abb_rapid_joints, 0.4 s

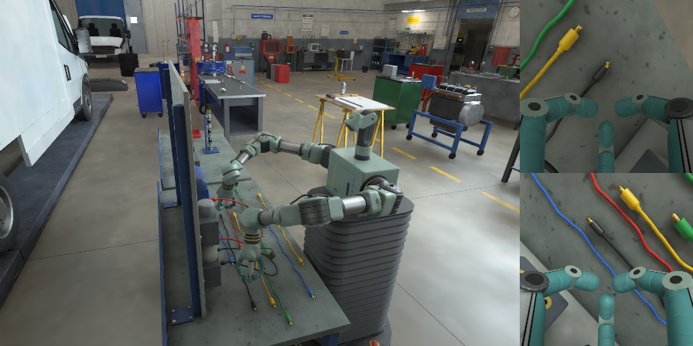R joints 99 44 -115 89 -128 91 96, 576 -355 108, 15 -27 -95, -24 93 -30, 16, tips 0 -18 131, 13 8 130, -13 8 130. L joints 101 18 -124 86 -120 91 115, 575 187 96, 14 35 -92, 24 89 38, 21, tips 0 19 132, 16 -9 132, -16 -9 132. Torso joints 308. Base. Camera 821 1081 973, -27 -87 -42, -96 29 1
T_ROB_R: MoveAbsJ [98.5,43.7,-114.8,89.0,-128.1,91.0,96.0], vmax, fine, tool0;
T_ROB_R: g_MoveTo 16.0;
T_ROB_R: Set_thumb [0.0,-17.6,131.1];
T_ROB_R: Set_index [13.1,7.6,130.2];
T_ROB_R: Set_middle [-13.2,7.5,130.1];
T_ROB_L: MoveAbsJ [101.4,18.0,-124.2,86.3,-120.4,90.7,115.3], vmax, fine, tool0;
T_ROB_L: g_MoveTo 20.6;
T_ROB_L: Set_thumb [0.0,18.8,132.3];
T_ROB_L: Set_index [15.6,-9.3,132.0];
T_ROB_L: Set_middle [-15.6,-9.0,132.2];
Set_torso [308.2];
Set_base [0.0,0.0,0.0];

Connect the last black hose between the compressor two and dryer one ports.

T_ROB_R: MoveAbsJ [90.5,45.6,-112.8,78.7,-126.0,87.4,101.9], vmax, fine, tool0;
T_ROB_R: g_MoveTo 22.8;
T_ROB_R: Set_thumb [0.0,-19.5,132.3];
T_ROB_R: Set_index [17.2,9.8,132.1];
T_ROB_R: Set_middle [-17.2,9.7,132.0];
T_ROB_L: MoveAbsJ [94.4,16.2,-123.3,74.7,-116.5,93.4,120.2], vmax, fine, tool0;
T_ROB_L: g_MoveTo 22.4;
T_ROB_L: Set_thumb [0.0,19.0,132.5];
T_ROB_L: Set_index [16.7,-10.1,132.6];
T_ROB_L: Set_middle [-16.5,-9.9,132.6];
Set_base [-0.2,0.0,0.0];
